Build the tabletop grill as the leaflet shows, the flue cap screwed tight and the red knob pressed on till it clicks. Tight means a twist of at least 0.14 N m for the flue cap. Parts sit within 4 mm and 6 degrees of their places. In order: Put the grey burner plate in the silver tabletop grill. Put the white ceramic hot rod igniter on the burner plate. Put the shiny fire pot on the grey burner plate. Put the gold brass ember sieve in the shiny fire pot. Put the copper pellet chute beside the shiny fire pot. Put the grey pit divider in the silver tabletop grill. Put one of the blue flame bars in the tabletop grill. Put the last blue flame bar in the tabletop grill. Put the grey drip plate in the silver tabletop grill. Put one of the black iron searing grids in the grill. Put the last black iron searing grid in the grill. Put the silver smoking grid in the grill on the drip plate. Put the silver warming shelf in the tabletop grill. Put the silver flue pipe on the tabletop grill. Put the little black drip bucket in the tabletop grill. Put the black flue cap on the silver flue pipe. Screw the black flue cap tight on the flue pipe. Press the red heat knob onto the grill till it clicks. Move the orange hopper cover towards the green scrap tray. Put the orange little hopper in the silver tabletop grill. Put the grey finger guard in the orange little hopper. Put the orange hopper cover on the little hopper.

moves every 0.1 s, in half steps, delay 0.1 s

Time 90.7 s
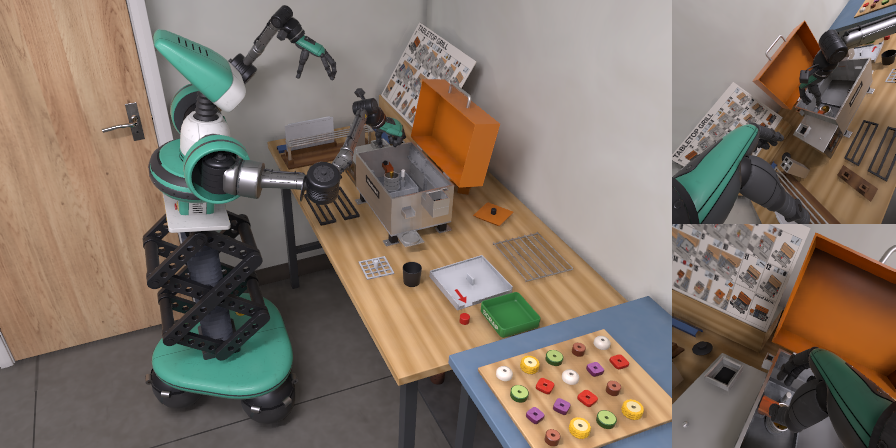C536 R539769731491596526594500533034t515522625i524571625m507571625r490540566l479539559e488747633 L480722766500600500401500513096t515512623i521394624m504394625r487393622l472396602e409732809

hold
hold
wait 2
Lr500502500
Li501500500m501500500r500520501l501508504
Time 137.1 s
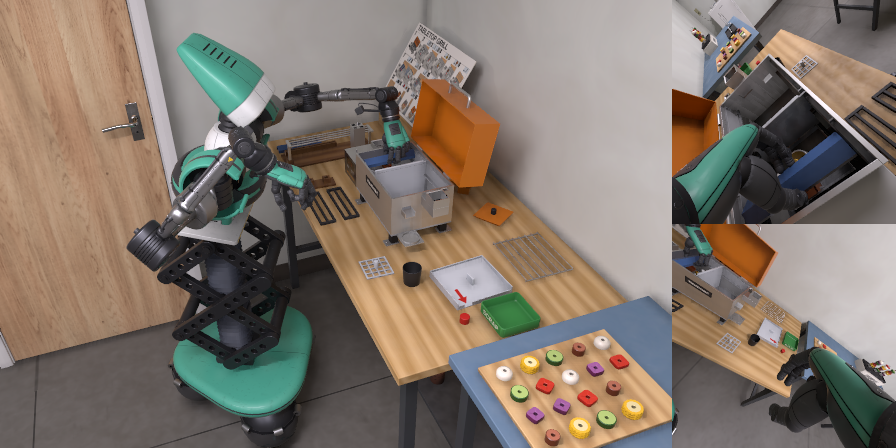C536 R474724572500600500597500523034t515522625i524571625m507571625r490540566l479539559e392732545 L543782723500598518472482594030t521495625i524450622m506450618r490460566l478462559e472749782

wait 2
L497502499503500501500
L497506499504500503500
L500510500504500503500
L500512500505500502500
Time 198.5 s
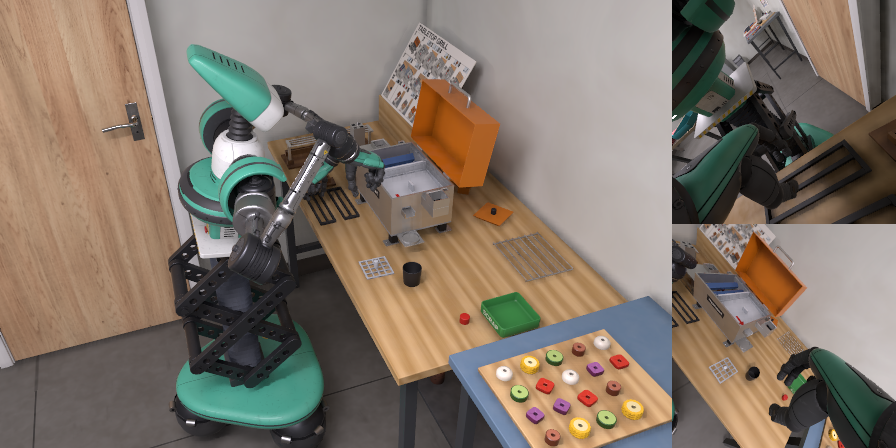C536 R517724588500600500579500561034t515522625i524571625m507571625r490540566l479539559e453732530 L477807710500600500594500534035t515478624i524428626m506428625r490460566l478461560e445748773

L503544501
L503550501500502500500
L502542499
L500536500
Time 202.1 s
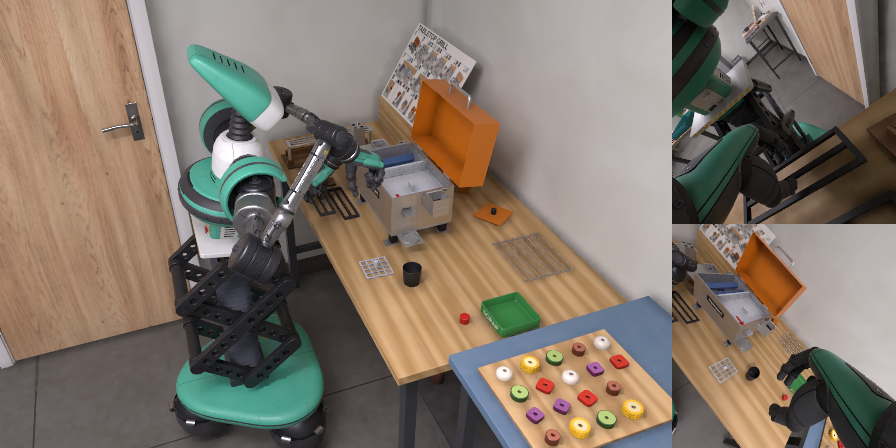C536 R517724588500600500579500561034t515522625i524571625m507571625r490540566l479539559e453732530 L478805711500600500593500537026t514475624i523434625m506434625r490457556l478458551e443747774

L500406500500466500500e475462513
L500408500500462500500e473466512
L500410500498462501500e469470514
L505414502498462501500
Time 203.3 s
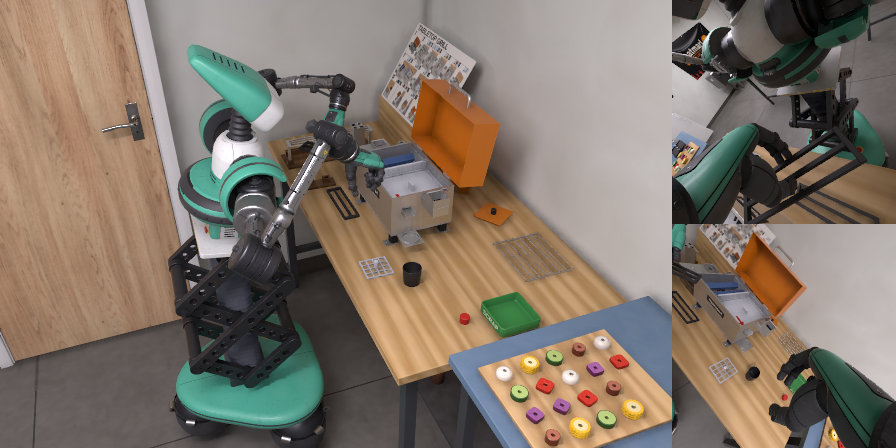C536 R517724588500600500579500561034t515522625i524571625m507571625r490540566l479539559e453732530 L491765714499600499542501591026t514475624i523434625m506434625r490457556l478458551e437734777

L584498519500462500500
L584500519502464499500
L586500518502464499500
L588498517501462497500
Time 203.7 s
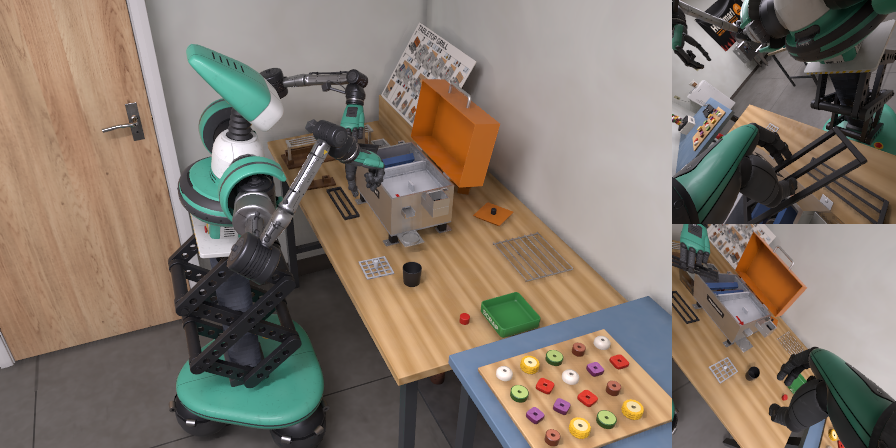C536 R517724588500600500579500561034t515522625i524571625m507571625r490540566l479539559e452732530 L511764718499600499513502599026t514475624i523434625m506434625r490457556l478458551e445733774

L586498518501462497500e535494481
L584500519501464497500e533490481
L582502518501464497500e536490479
L579508517501464497500e530494480
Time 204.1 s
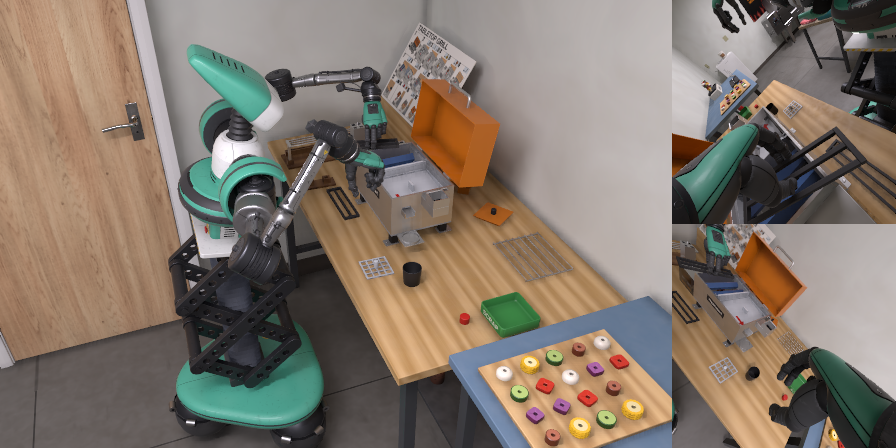C536 R517724588500600500579500561034t515522625i524571625m507571625r490540566l479539559e453732530 L529765722500600498487502599026t514475624i523434625m506434625r490457556l478458551e452731770

L568516514502466499500
L548520509502478499500
L526522507
L511514503
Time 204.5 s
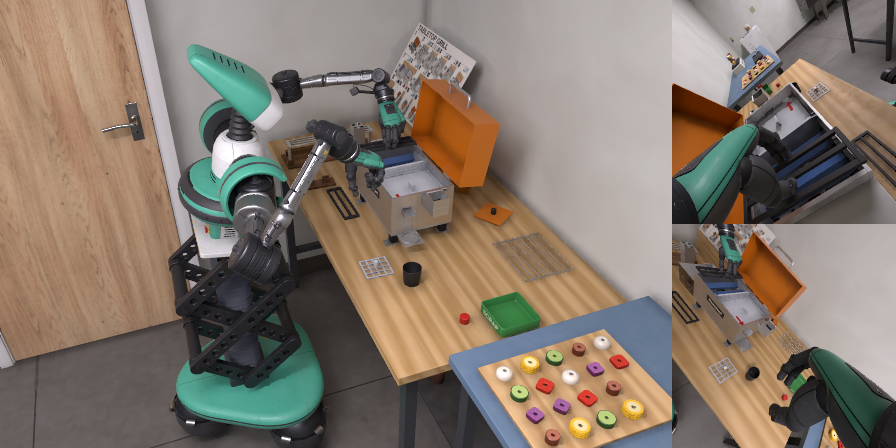C536 R517724588500600500579500561034t515522625i524571625m507571625r490540566l479539559e453732530 L541768724500600498467502595026t514475624i523434625m506434625r490457556l478458551e457732766

hold
hold
hold
hold
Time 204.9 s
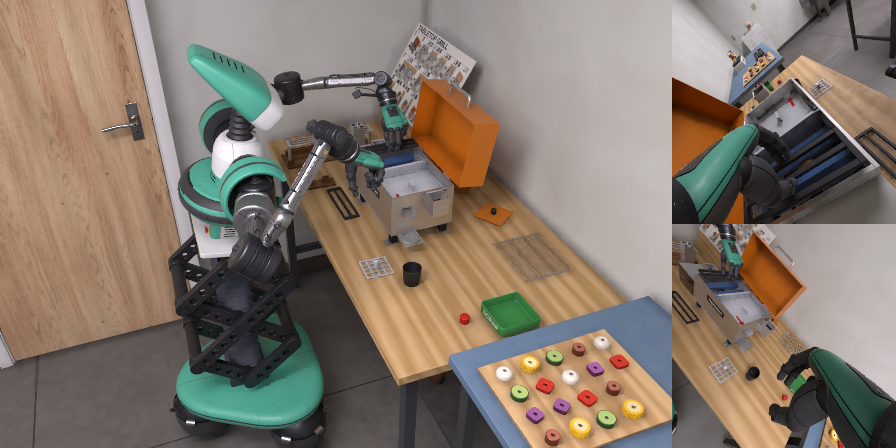C536 R517724588500600500579500561034t515522625i524571625m507571625r490540566l479539559e453732530 L542769725500600498468502595026t514475624i523434625m506434625r490457556l478458551e457733766

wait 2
L499500498
L497504499502498499500
L498508501t504471490i499514496
L498510501502498499500
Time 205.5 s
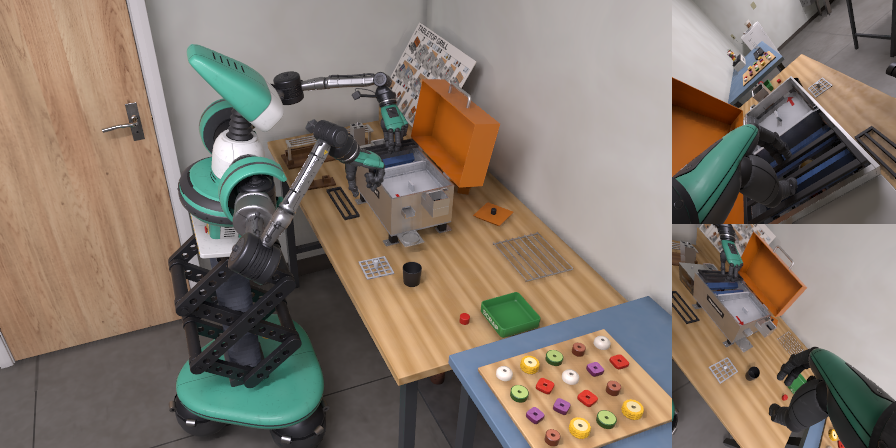C536 R517724588500600500579500561034t515522625i524571625m507571625r490540566l479539559e453732530 L542771725501600499467501594026t514475624i524434625m506434625r490457556l478458551e456733767

L500512500500498500500
L499512498
L500510500
L498510501
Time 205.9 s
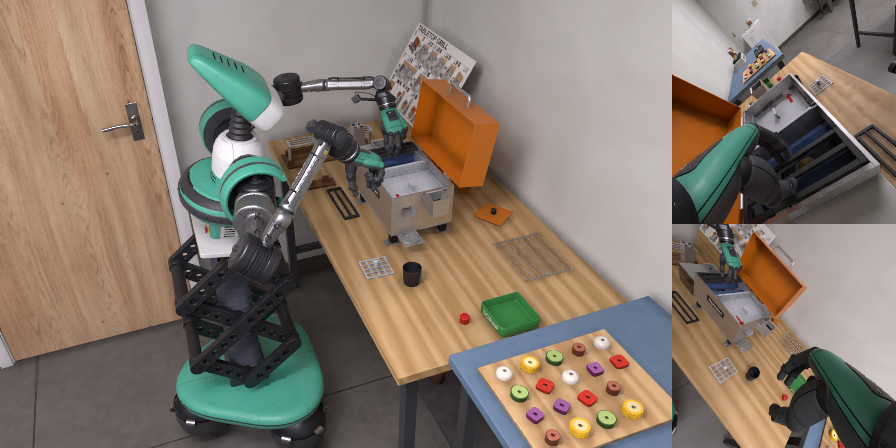C536 R517724588500600500579500561034t515522625i524571625m507571625r490540566l479539559e453732530 L542773725501600499466501594026t515475624i525434625m506434625r490457556l478458551e456734767

L498508501
L499506498
L499502498
hold
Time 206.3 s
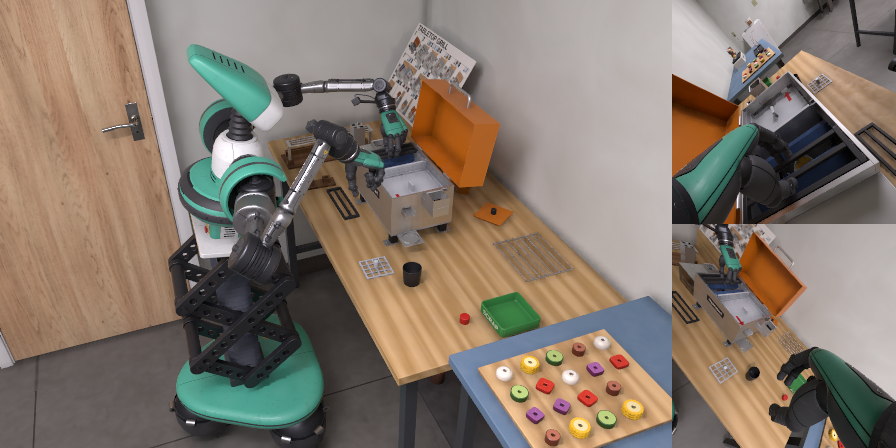C536 R517724588500600500579500561034t515522625i524571625m507571625r490540566l479539559e453732530 L542775725501600499466501594026t514475624i525434625m506434625r490457556l478458551e456735767

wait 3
L500500500t502485496i499507498m500507497
Lt500501500i500501500m500501500
Li500499500m500499500
Lt500501500i500498500m500498500
L498500501t500501500i500498500m500498500
Lt500502500i500497500m500497500
Lt500503500i500496500m500496500r500500503l501502502
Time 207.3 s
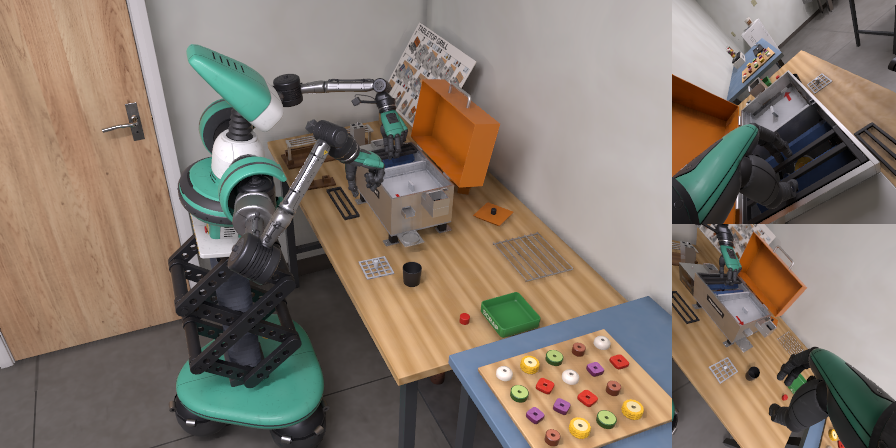C536 R517724588500600500579500561034t515522625i524571625m507571625r490540566l479539559e453732530 L542776725501600499466501594031t514477624i525431626m506431625r490457556l478458551e456735767

Lt500502500i499497500m500497500r500501504l500501503
Lt501501500m500499500r500502507l501502506
Ll500501504
L500494500t501500500r500500504
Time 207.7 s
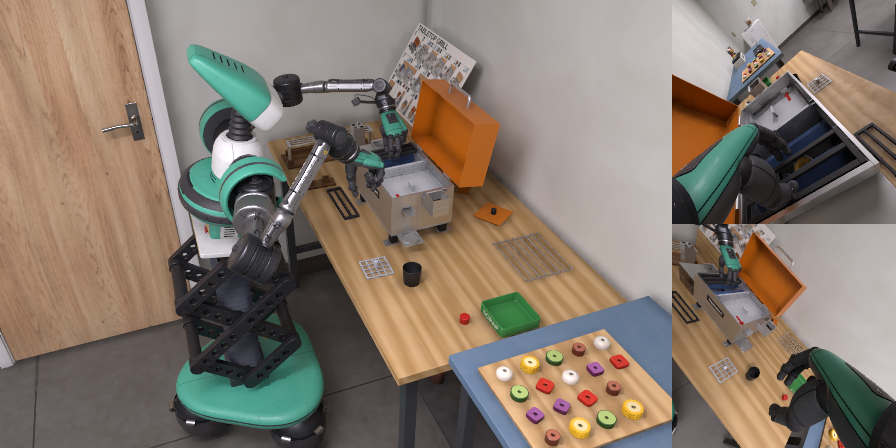C536 R517724588500600500579500561034t515522625i524571625m507571625r490540566l479539559e453732530 L542776725501600499466501594035t514478624i524428626m506428625r490459560l478459554e456735767

L500484500r500500502l500500502
L500468500r500500502
L500454500e503476496
L500456500r500500502l501500501
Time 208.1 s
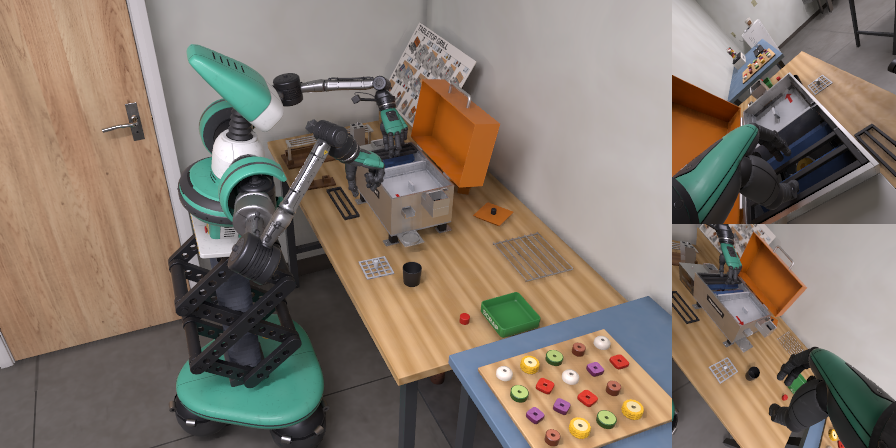C536 R517724588500600500579500561034t515522625i524571625m507571625r490540566l479539559e453732530 L542772725501600499466501594035t515478624i524428626m506428625r490459564l478460558e456734767

hold
L500494500
L500500500l500501501
hold
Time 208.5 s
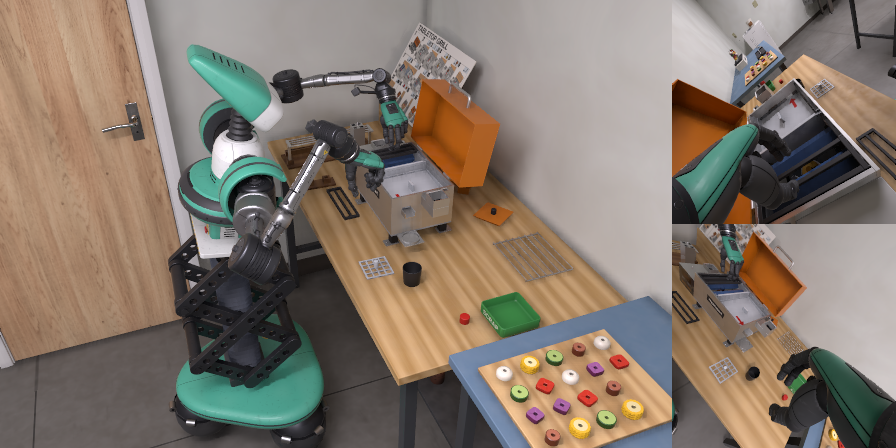C536 R517724588500600500579500561034t515522625i524571625m507571625r490540566l479539559e453732530 L542767725501600499466501594035t515478624i524428626m506428625r490459566l479461559e456731767

hold
Rt500499500i500501500m500501500 L494480501
L488458504500498500500
L471440513500490500500
Rm500501500 L453436522500482500500
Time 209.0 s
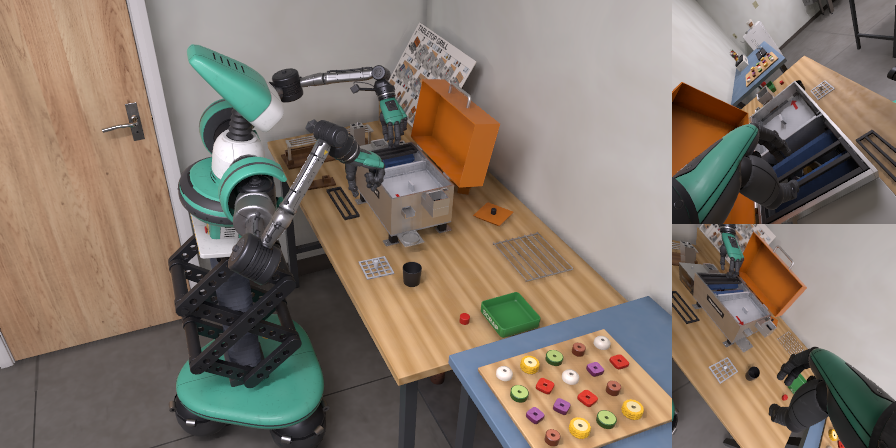C536 R517724588500600500579500561035t515522625i524572625m507571625r490540566l479539559e453732530 L541763725501600499465501594035t515478624i524428626m506428625r490459566l478461560e456730767

L435438532500472500500
L423444534500466500500e410482543
L414452538498462501500e402486541
L410456540499462503500
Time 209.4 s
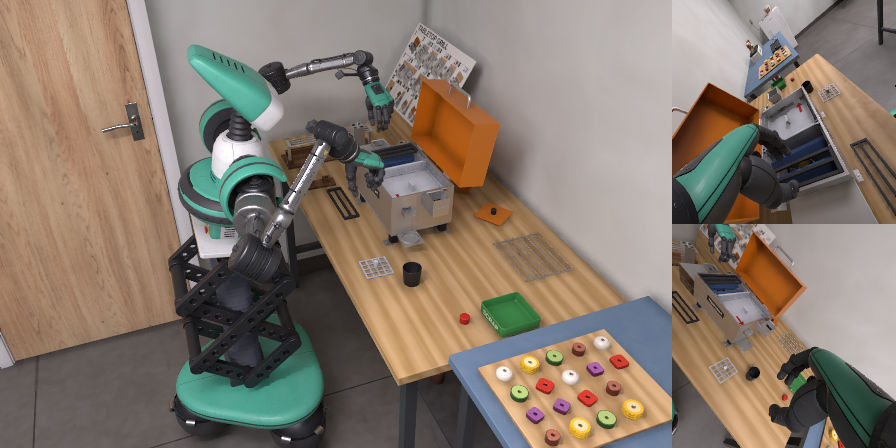C536 R517724588500600500579500561036t515521625i524572625m507572625r490540566l479539559e453732530 L529751731502600500449501586035t515478624i524428626m506428625r490459566l478461560e441726775

L410456540499462503500
L410454540499464503500
L409454541499464503500
L409456541501464502500
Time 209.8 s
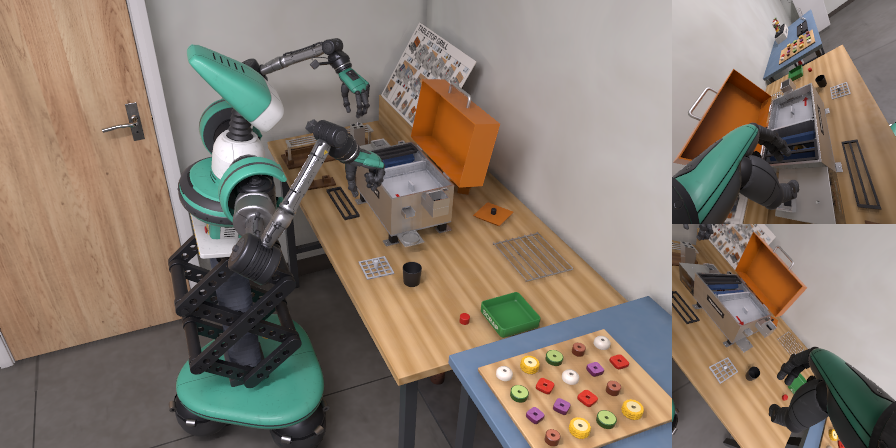C536 R517724588500600500579500561036t515521625i524572625m507572625r490540566l479539559e453732530 L508740740501600499425501566035t515478624i524428626m506428625r490459566l478461560e416727781

L409456541501462502500
L409456541501462502500
L410456540499464503500
L410454540499464503500
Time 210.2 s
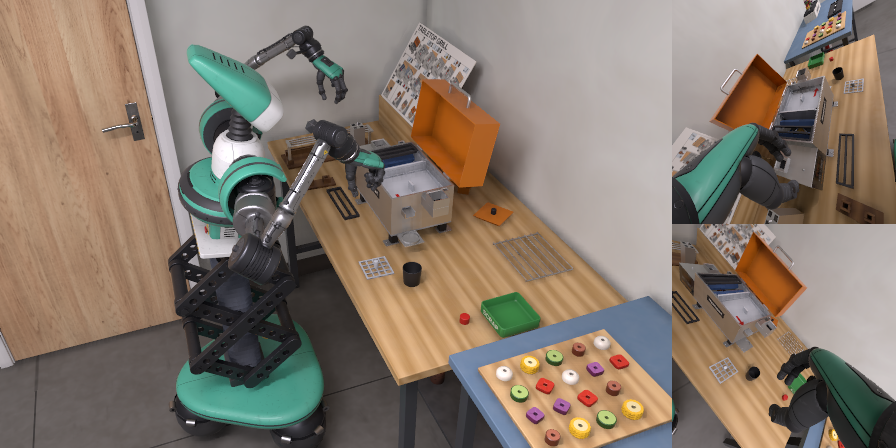C536 R517724588500600500579500561036t515521625i524572625m507572625r490540566l479539559e453732530 L489731749502600500410501543035t515478624i524428626m506428625r490459566l478461560e400732780

L410454540499464503500
L410458540501464502500
L415466540502462504500
L424476536500464504500
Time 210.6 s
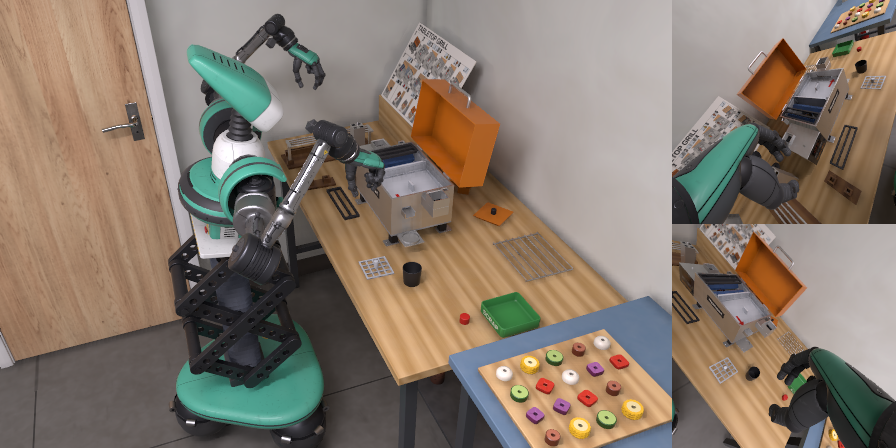C536 R517724588500600500579500561036t515521625i524572625m507572625r490540566l479539559e453732530 L472724756502600500402502522035t515478624i524428626m506428625r490459566l478461560e392735779

L445494524499478503500
L469508514501492502500
L488510507501498502500
hold
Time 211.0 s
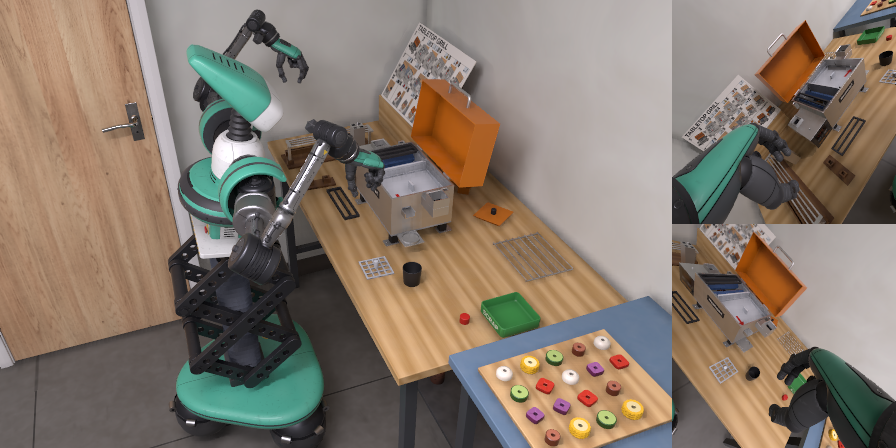C536 R517724588500600500579500561036t515521625i524572625m507572625r490540566l479539559e453732530 L460722761501600500400501504035t515478624i524428626m506428625r490459566l478461560e385739776

hold
hold
B496500500
B483500500
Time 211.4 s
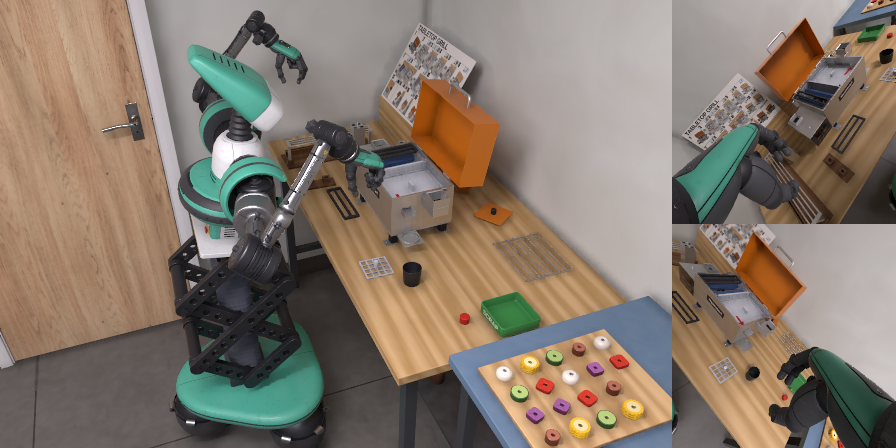C536 R517724588500600500579500561036t515521625i524572625m507572625r490540566l479539559e453732530 L460723761500600500400500504035t515478624i524428626m506428625r490459566l478461560e385739776

B467499500
B456499500
B454499500
B461499500
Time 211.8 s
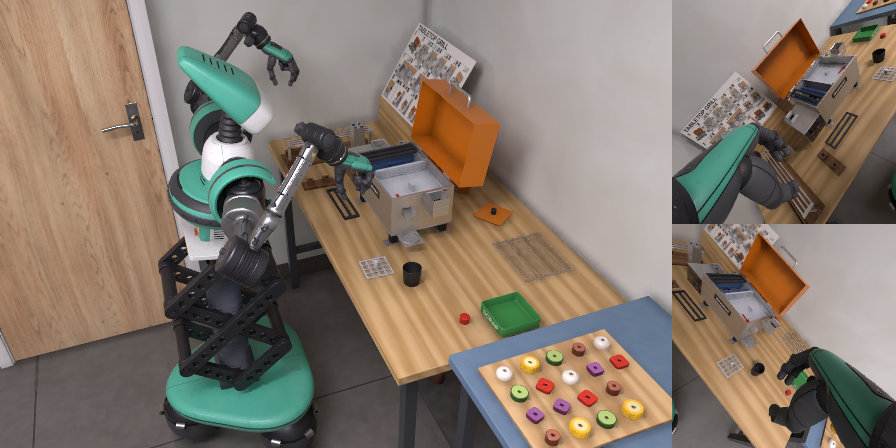C536 R503724583500600500579500561036t515521625i524572625m507572625r490540566l479539559e437732525 L447722757500600500400500504035t515478624i524428626m506428625r490459566l478461560e369739771

B476499501
hold
hold
hold
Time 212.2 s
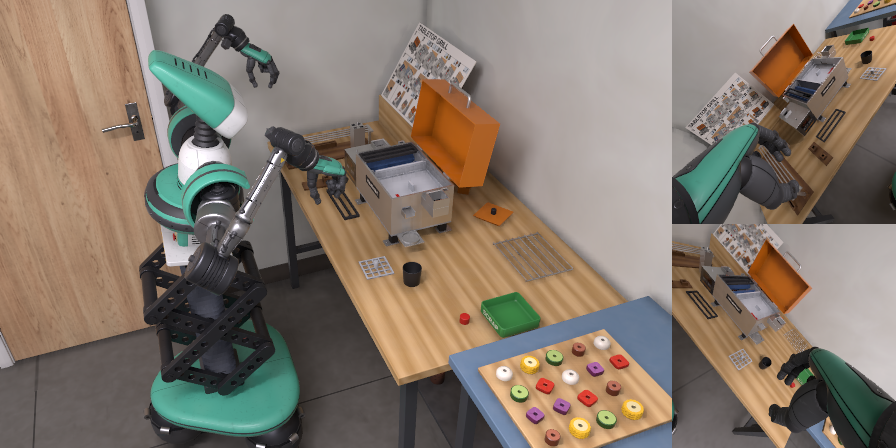C536 R495724581500600500579500561036t515521625i524572625m507572625r490540566l479539559e432732523 L438722754500600500400500503035t515478624i524428626m506428625r490459566l478461560e363739769

hold
hold
hold
hold
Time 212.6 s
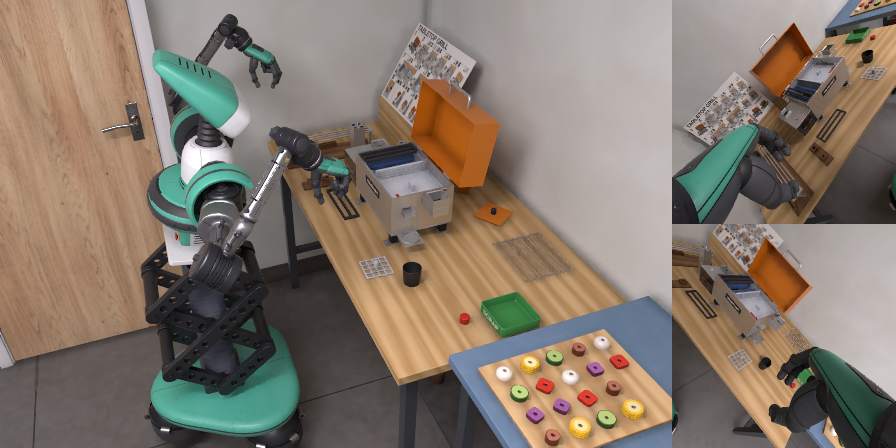C536 R495724581500600500579500561036t515521625i524572625m507572625r490540566l479539559e432732523 L438722754500600500400500503035t515478624i524428626m506428625r490459566l478461560e363739769

hold
hold
hold
R497482504
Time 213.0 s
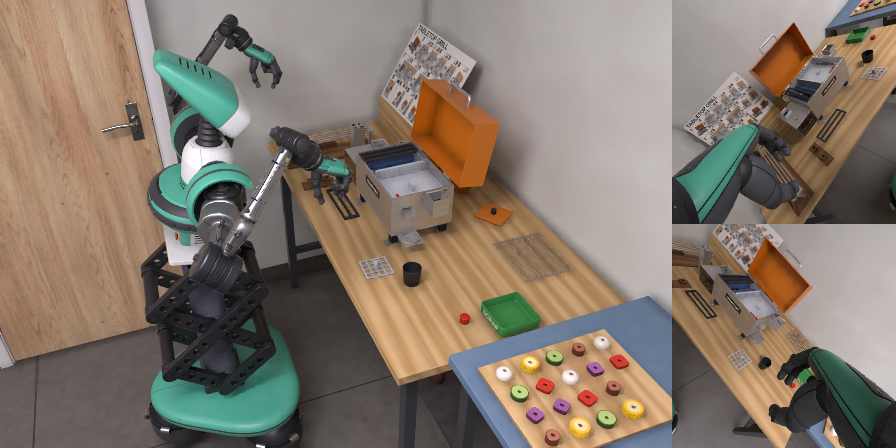C536 R496724581500600500579500561036t515521625i524572625m507572625r490540566l479539559e432732523 L439723754500600500400500503035t515478624i524428626m506428625r490459566l478461560e363739769

R499470512
R504472534502502499500
R505486556503504496500
R503506575502506495500
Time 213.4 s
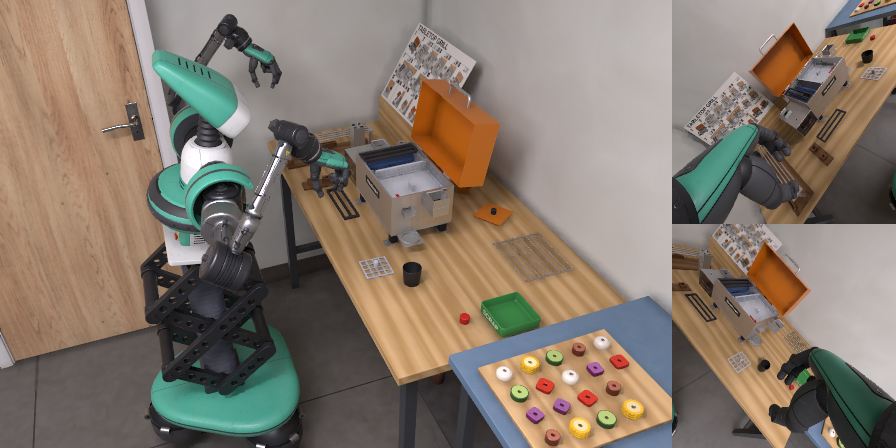C536 R496720584500600500580500561036t515521625i524572625m507572625r490540566l479539559e439732524 L438722754500600500400500503035t515478624i524428626m506428625r490459566l478461560e363739769

R504526588502506495500
R504540597503506494500
R506546601505506493500
R507548603505506493500
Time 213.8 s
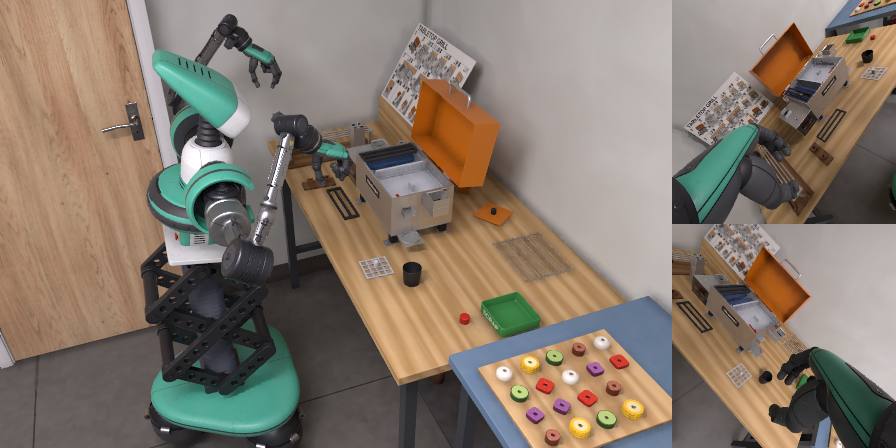C536 R496725604505600502582495557036t515521625i524572625m507572625r490540566l479539559e454733528 L438723754500600500400500503035t515478624i524428626m506428625r490459566l478461560e363739769

R507548603503506494500
R505548604503508494500e588512551
R505548604505508493500e584510560
R504548602504506491500e580508571
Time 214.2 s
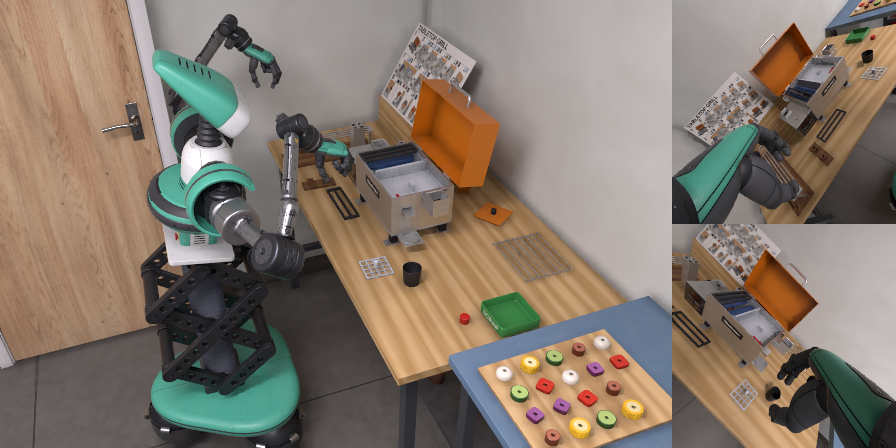C536 R498734623509600504584491553036t515521625i524572625m507572625r490540566l479539559e468735536 L439723754500600500400500503035t515478624i524428626m506428625r490459566l478461560e363739769

R506548601503506492500e579510578
R506548601503506494500
R507548603505508493500
R507548603505508493500
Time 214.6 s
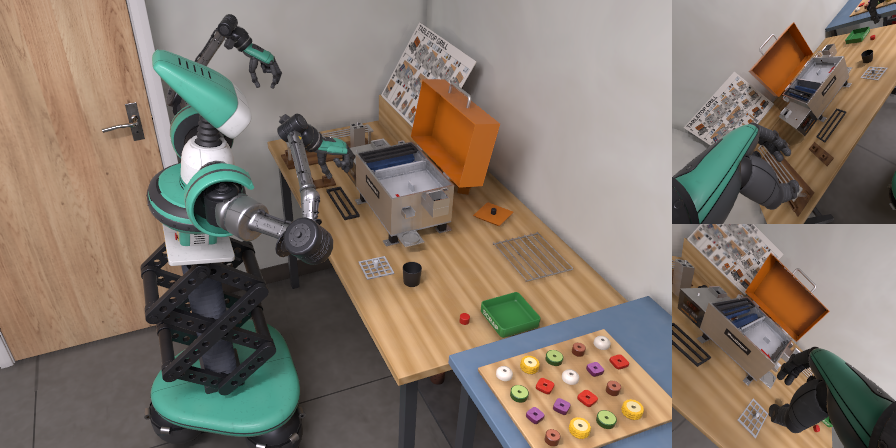C536 R498746647514599506586485548036t515521625i524572625m507572625r490540566l479539559e488737558 L439723754500600500400500503035t515478624i524428626m506428625r490459566l478461560e363739769

R505548604504506491500
R504550602503506492500
R506550601503508494500
R508550602503508494500e522510597
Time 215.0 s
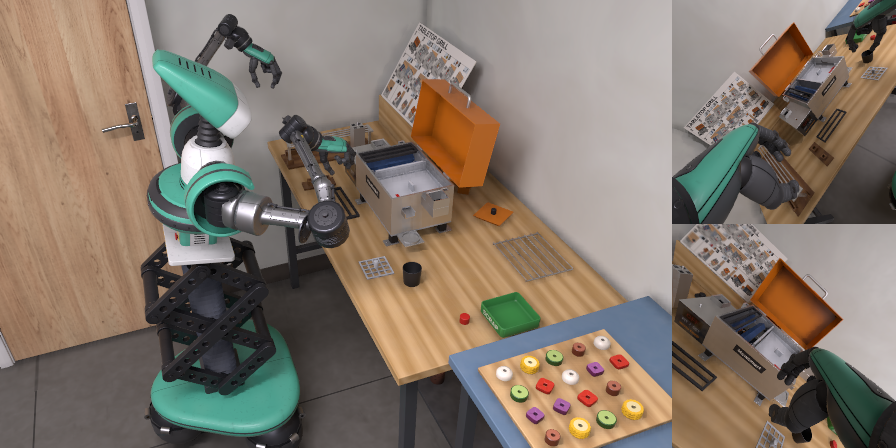C536 R499754666519598508587479544036t515521625i524572625m507572625r490540566l479539559e495740574 L439723754500600500400500503035t515478624i524428626m506428625r490459566l478461560e363739769

R508550602505506493500e513508593
R507548603504506491500
R506548601503508492500
R506550601503508494500
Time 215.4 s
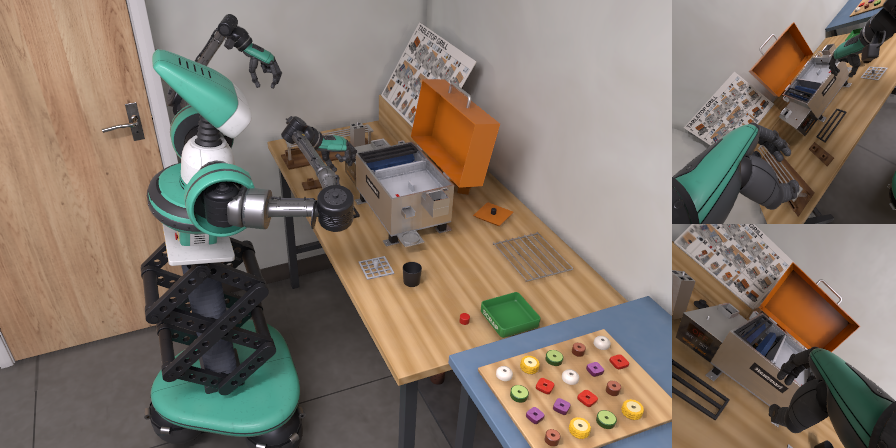C536 R500764688524597509588474539036t515521625i524572625m507572625r490540566l479539559e498742595 L439723754500600500400500503035t515478624i524428626m506428625r490459566l478461560e363739769

R507552600505508493500
R508556593505506493500e482516582
R508562584503506494500e478516575
R508570566503506494500e477524560
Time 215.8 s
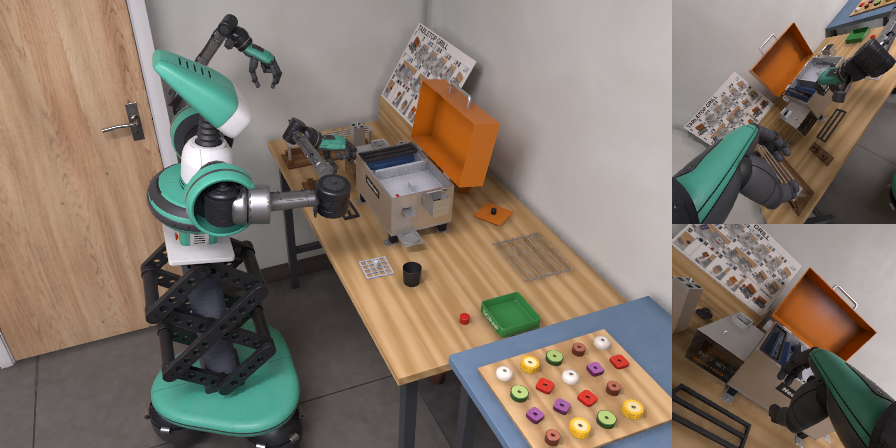C536 R501777711530595511589468533036t515521625i524572625m507572625r490540566l479539559e494746618 L439723754500600500400500503035t515478624i524428626m506428625r490459566l478461560e363739769

R506582551e479534545
R506594533501502497500e483540527
R507600517e485544515
R505588504e488538504
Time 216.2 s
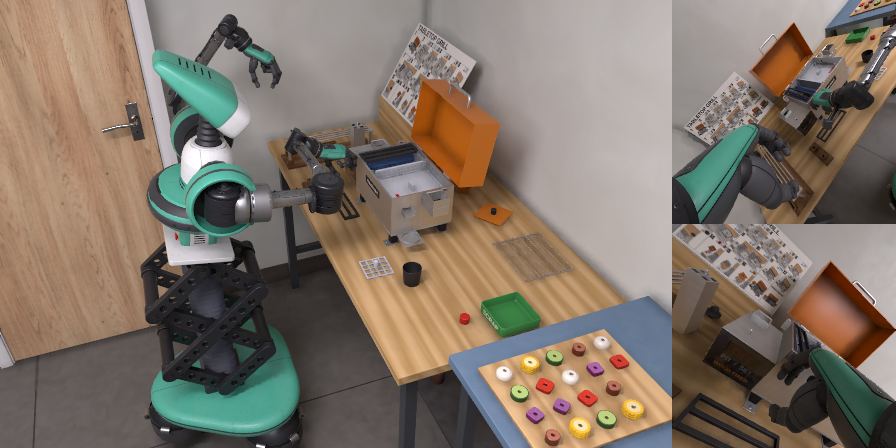C536 R501794721532594511589466531036t515521625i524572625m507572625r490540566l479539559e490754626 L439723754500600500400500503035t515478624i524428626m506428625r490459566l478461560e363739769

R504566498e493528499
R501536497
hold
R502500499
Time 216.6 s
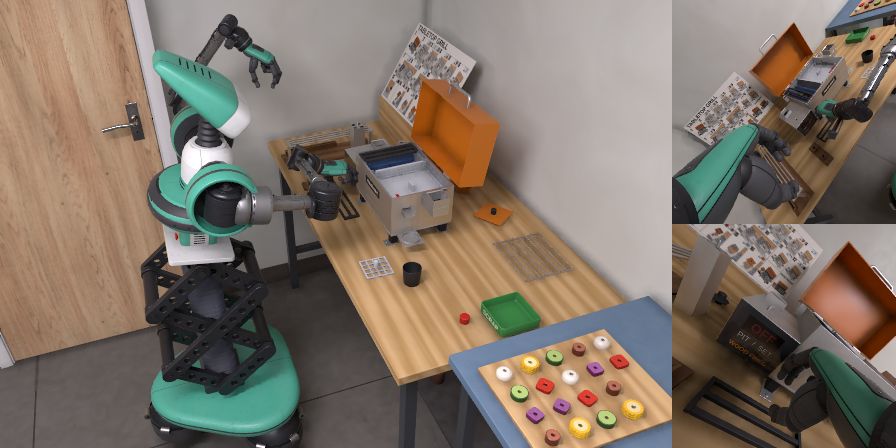C536 R501805721533594511589466531036t515521625i524572625m507572625r490540566l479539559e489758626 L439723754500600500400500503035t515478624i524428626m506428625r490459566l478461560e363739769

hold
hold
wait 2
R497524499500496500500
R495544498500494500500
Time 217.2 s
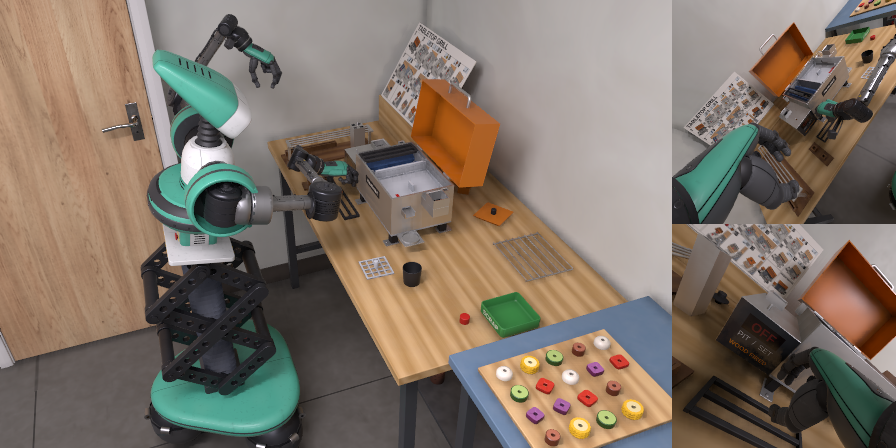C536 R502806721532594511589466531036t515521625i524572625m507572625r490540566l479539559e489758626 L439723754500600500400500503035t515478624i524428626m506428625r490459566l478461560e363739769

R496550497
R499538498502498499500
R499532498
R499526498e496506500
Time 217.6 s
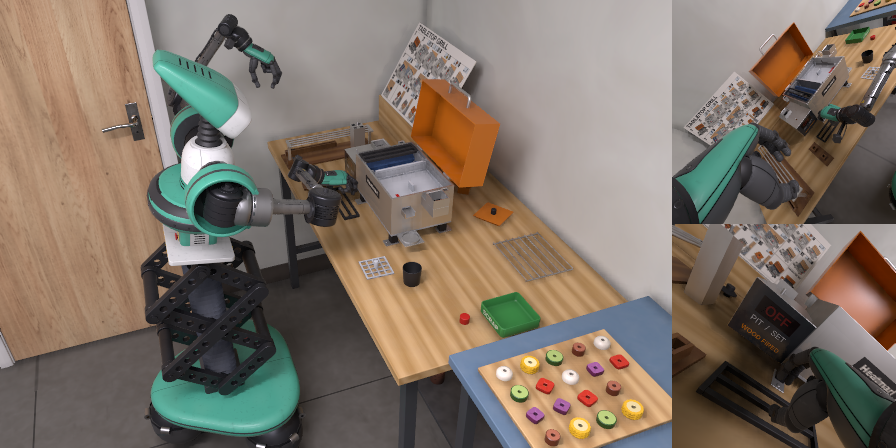C536 R501815721532594513588465533036t515521625i524572625m507572625r490540566l479539559e488762625 L439723754500600500400500503035t515478624i524428626m506428625r490459566l478461560e363739769

R492516497e498502501
R484504495
R477502492
R479502491
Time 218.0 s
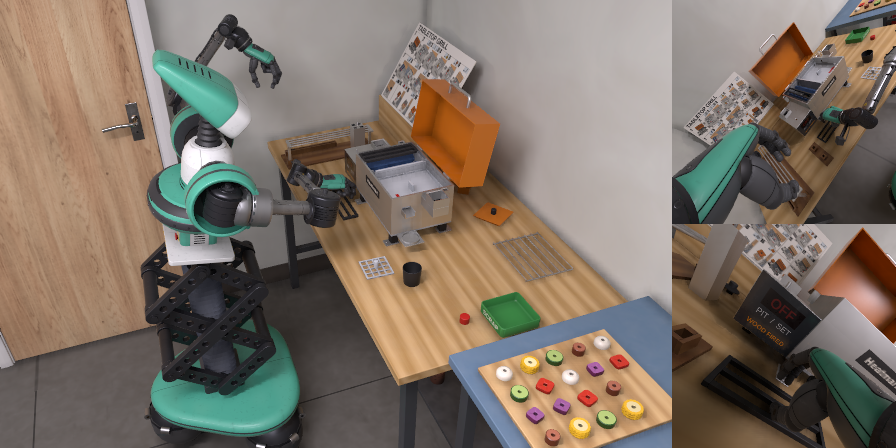C536 R498818720532594513588465533033t515524624i524572625m507572625r490540566l479539559e487764625 L439723754500600500400500503035t515478624i524428626m506428625r490459566l478461560e363739769

R478502493t500496500
R481502494
R486502496t499495500
Rt499495501
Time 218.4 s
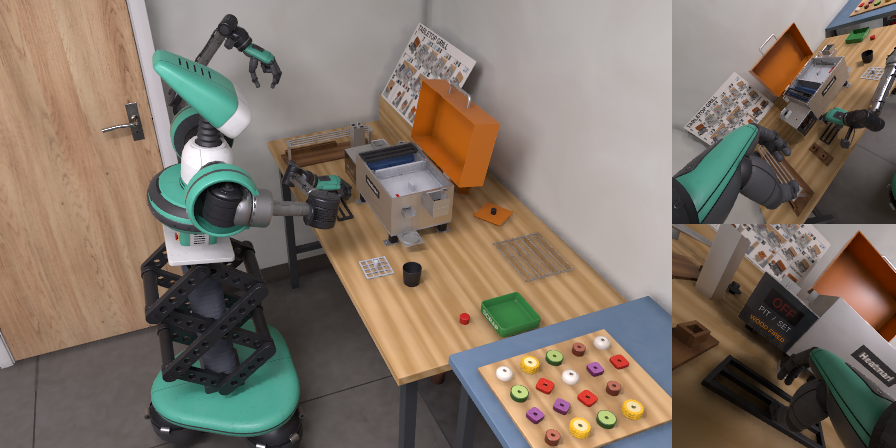C536 R495818719532594513588465533033t515524624i524572625m507572625r490540566l479539559e487764625 L439723754500600500400500503035t515478624i524428626m506428625r490459566l478461560e363739769

Rt499494501
hold
Rt500493501
hold
Rt500493501
hold
R499502498498500501500t500493500
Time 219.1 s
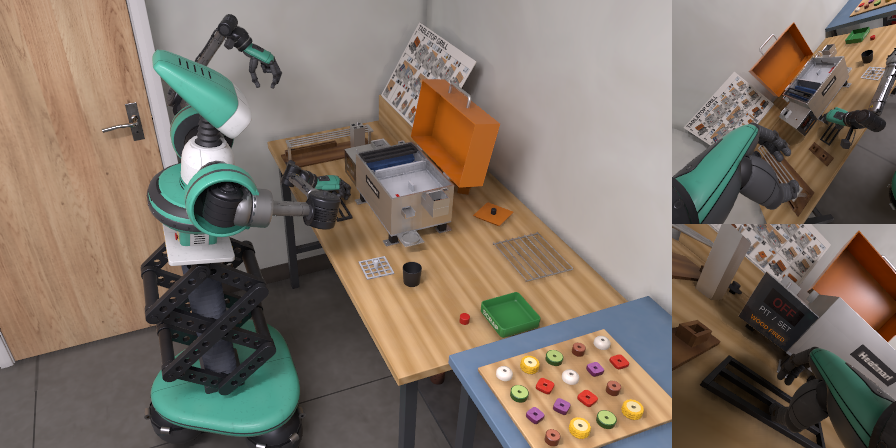C536 R495818719532594513588465533035t515523624i524572625m507572625r490540566l479539559e487764625 L439723754500600500400500503035t515478624i524428626m506428625r490459566l478461560e363739769

R502502499495500512500
R504504503492498523500
R505506504491498530500e503492496
R504506503491498530500
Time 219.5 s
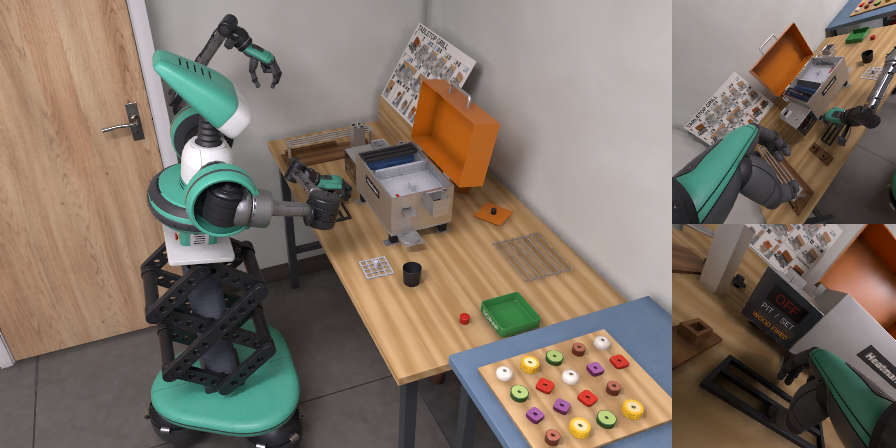C536 R495819719519598508591479535037t515520624i524572625m507572625r490540566l479539559e487764624 L439723754500600500400500503035t515478624i524428626m506428625r490459566l478461560e363739769

R505506502491500530500t500495501
R505508502490500528500
R504506503492500520500t500497501
R501506502t500498501
